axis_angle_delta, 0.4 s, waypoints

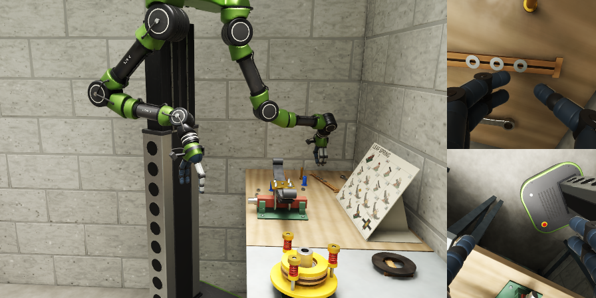R 193 -233 1018, -1 1 -100, -94 35 1, 103, tips 0 -61 145, 12 59 147, -12 59 147. L 349 637 932, 0 -1 -100, -71 70 0, 26, tips 0 22 145, 12 -21 147, -12 -21 147. Base. Camera 976 -1180 1435, -55 80 -23, 82 57 1

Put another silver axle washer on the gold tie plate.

right position: 0.0 0.0 0.0; rotation: 0.91 0.40 -0.04 0.1; gripper: 10.3; thumb: 0.0 0.0 0.0; index: 0.0 0.0 -0.1; middle: 0.0 0.0 -0.1
left position: 0.0 -0.1 -2.9; rotation: 0.97 0.25 -0.08 0.5; gripper: 2.1; thumb: 0.0 -0.1 0.0; index: 0.0 0.2 0.0; middle: 0.0 0.1 0.0
base: 0.0 0.0 0.0
